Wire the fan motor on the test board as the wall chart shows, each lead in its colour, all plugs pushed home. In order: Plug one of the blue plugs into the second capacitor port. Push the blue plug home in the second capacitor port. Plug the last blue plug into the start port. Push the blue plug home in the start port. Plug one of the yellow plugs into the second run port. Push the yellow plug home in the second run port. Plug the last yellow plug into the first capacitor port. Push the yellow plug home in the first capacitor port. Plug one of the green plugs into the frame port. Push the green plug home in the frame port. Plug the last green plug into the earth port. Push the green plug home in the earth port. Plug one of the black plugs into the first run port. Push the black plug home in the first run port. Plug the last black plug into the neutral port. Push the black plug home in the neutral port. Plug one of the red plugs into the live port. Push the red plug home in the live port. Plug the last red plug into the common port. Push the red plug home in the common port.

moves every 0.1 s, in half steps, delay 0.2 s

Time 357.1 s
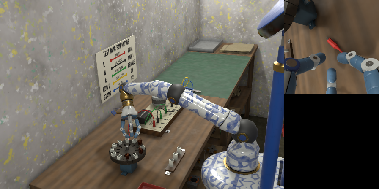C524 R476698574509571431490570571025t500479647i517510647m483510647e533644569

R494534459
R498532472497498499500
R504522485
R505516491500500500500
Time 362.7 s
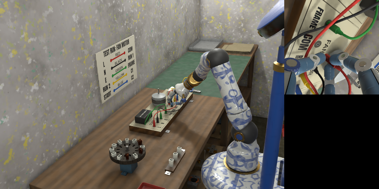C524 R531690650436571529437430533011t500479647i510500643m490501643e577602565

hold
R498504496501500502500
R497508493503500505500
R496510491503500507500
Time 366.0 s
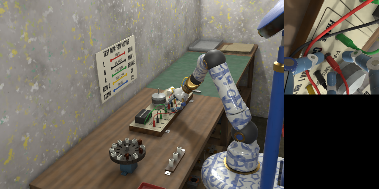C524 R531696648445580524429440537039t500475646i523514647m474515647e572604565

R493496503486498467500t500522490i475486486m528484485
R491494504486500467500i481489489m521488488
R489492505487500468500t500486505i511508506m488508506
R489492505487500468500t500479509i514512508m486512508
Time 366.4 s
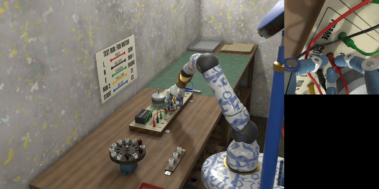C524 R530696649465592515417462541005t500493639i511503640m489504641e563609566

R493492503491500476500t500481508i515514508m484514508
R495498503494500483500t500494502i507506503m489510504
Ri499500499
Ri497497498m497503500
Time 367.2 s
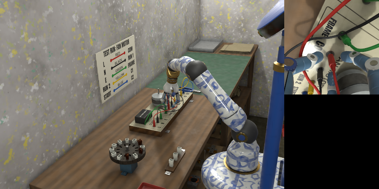C524 R529694650486599507412484544038t500475647i522513647m474516648e556615569

R494502507495500489500t500512500i490494500m513491499e478526515
Rt500507500i494497500m507495499
R501502502498500496500t500513494i483490491m518489490
Rt500525485i469482477m531482476
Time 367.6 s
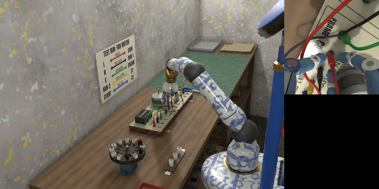C524 R528695650491599505411490544018t500484647i515509647m485509647e553619571

Rt500527482i467481472m532482473
R500498500i469482473m529483475
hold
R500500500
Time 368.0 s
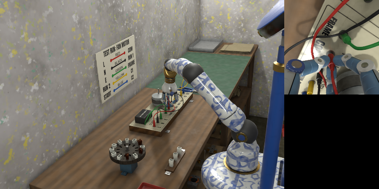C524 R528695650492600504411491544006t500488645i510505645m491505644e553619571

R500504500
R500510500
R500516500t500526482i468482472m530482473
R500520500t500529479i465480467m533481468
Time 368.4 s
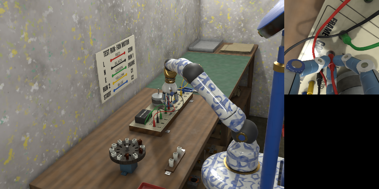C524 R528695650491600505411490544006t500489644i510505644m491505644e553619571

R499524503t500528480
R499526503
R498520501m533480469
R498520501
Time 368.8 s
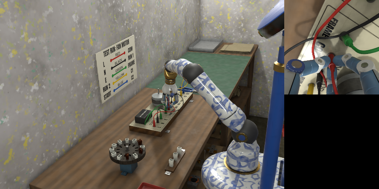C524 R528697650491599505411490544006t500489644i510505644m492506643e552619571

hold
hold
R499514503t500524483i469482472m529482474
R499508503t500509494i484491489m514491490
R499502503t500490501i506504500m493504501
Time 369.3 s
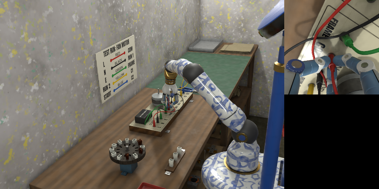C524 R528697650491599505411490544006t500489644i510505644m492506643e552619571

R501498502t500484502i514509502m484509503
R502490499503500505500t500483503i516510503m482510504
R505480497506500513500t500490502m484509503
R518470491510500522500t500497501i504503501m489506501
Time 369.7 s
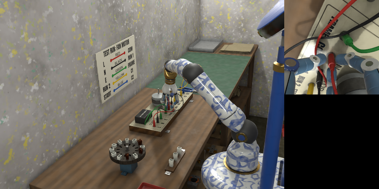C524 R528696651490599505411489544032t500475646i521512646m480511646e553618571

R531462485513498527500i499500500m493505500
R536444483512496521500i499499500m496503500
R534430484509490509500i499499500
R531428485512476503500m504498500e546464467
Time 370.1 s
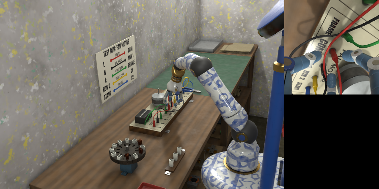C524 R533688648474596513414471541045t500472647i524514647m470517647e564607564

R532434487520460504500m506497500
R532440489523452507500
R538442491525452506500m503498500
R547456491525452506500
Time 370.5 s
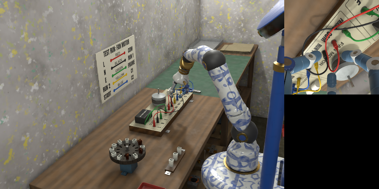C524 R540673645466592519408464514042t500472647i524514647m474515647e576599557

R557474493525452506500
R565488498525452506500
R568496499525452506500
R569500501523452507500
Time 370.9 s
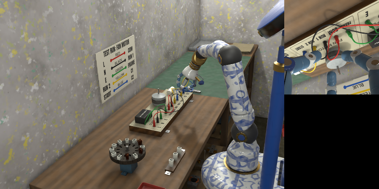C524 R551667644455587522412461474041t500472647i524514647m475514647e590595552

R569502501523452507500
R563502501520462504500
R555502500512474503500
R544502499507486501500
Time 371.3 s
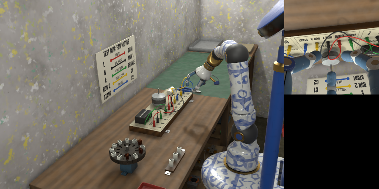C524 R565667644445581521427465442041t500472647i524514647m475514647e595594553

R531502501
R518500500
hold
hold
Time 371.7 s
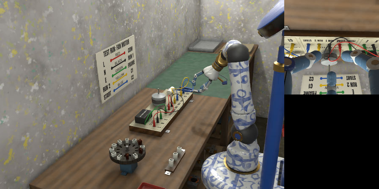C524 R572667644443580520431467436041t500472647i524514647m475514647e596595555

hold
hold
hold
hold
